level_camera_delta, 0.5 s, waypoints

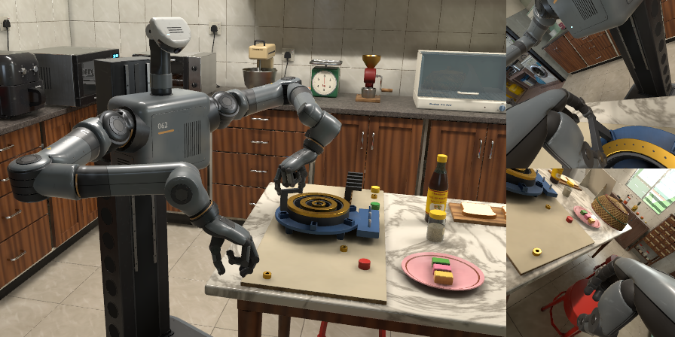R -34 558 1061, 0 100 0, 100 0 8, 30, tips 17 23 123, 26 70 125, 6 70 124, -13 40 66. L 125 539 1533, 0 100 1, 90 0 44, 31, tips 16 -14 124, 26 -79 125, 6 -45 63, -14 -42 56. Base. Camera 681, 1 29 96, 100 -2 0

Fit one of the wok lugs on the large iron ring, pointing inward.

R500500500500500500501t500500500i500500500r500500500 L502507498501497499485t506464490i497536488m500500500r500501501 B500500500
